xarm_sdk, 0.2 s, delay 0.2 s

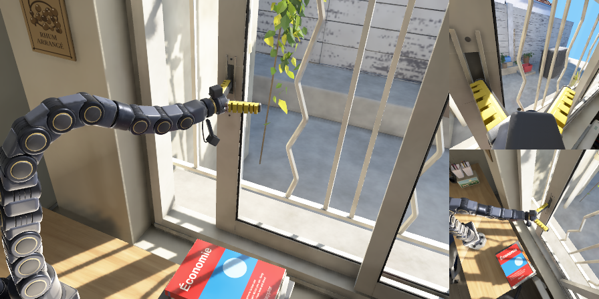R 495 -273 1285, 84 -54 8, -54 -84 -5, 88. Camera -315 -599 1725, 74 35 -57, 44 -90 2
arm.set_servo_cartesian([495.3, -273.2, 1284.7, -31.6, -84.8, 178.7])
arm.set_gripper_position(849)

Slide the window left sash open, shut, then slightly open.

arm.set_servo_cartesian([507.1, -274.4, 1285.0, -32.2, -84.8, 179.3])
arm.set_gripper_position(848)
